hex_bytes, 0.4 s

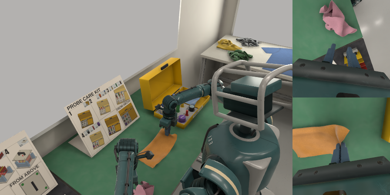R 119 888 969, -1 100 1, 57 -1 82, 2. L -63 782 557, -1 100 1, 23 1 -97, 33. Base. Camera 1753, 0 56 83, 100 0 0

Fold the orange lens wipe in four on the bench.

8097807767AC8057FFFFF800800800800800800B2A800800800
